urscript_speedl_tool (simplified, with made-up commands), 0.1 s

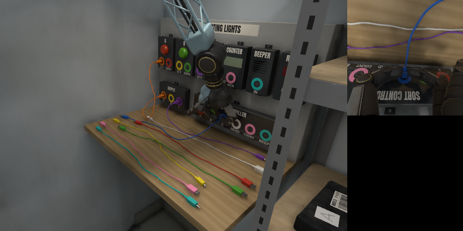R 189 371 806, 24 92 31, -72 -4 69, 9, tips 0 -18 157, 30 125 157, 0 15 160, -30 126 155. Camera 447, 1 40 92, 100 -3 0

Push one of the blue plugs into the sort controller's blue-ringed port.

speedl(in_tool([-0.001, 0.001, 0.000, 0.00, 0.00, 0.00]), a=5)
rq_move(240)
set_thumb([0.000, 0.000, 0.000])
set_index([0.000, 0.000, 0.000])
set_middle([0.000, 0.010, 0.011])
set_ring([0.000, 0.000, 0.000])
